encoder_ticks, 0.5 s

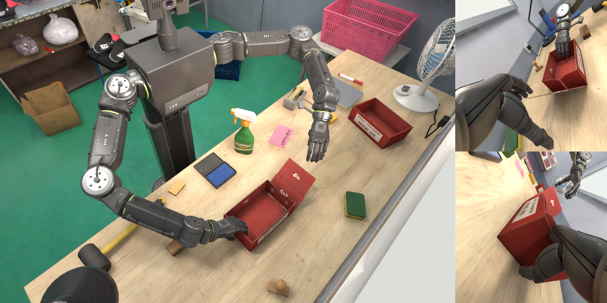R joints 65 45 -81 77 123 -42 -90, 592 -144 23, 36 22 -91, -2 97 23, 24, tips 12 21 105, 17 58 105, 4 58 105, -11 58 102, -23 60 92. L joints 96 63 -102 97 118 -36 -34, 565 216 156, 14 -21 -97, -59 77 -25, 78, tips 12 11 103, 18 -79 105, 3 -79 105, -11 -80 102, -23 -80 90. Torso joints 768. Base. Camera 838 -387 919, -47 39 -79, 63 77 0
2792,2560,1129,2927,3450,1572,1019,24,12,21,105,17,58,105,4,58,105,-11,58,102,-23,60,92,3137,2763,890,3151,3394,1635,1664,78,12,11,103,18,-79,105,3,-79,105,-11,-80,102,-23,-80,90,768,0,0,2048

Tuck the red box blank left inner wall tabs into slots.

2785,2557,1128,2924,3446,1581,1010,24,12,22,105,17,58,105,4,57,105,-11,58,102,-23,61,92,2950,2738,984,3038,3617,1620,1287,62,13,-4,105,18,-74,105,3,-76,105,-11,-77,102,-23,-79,91,768,0,0,2048
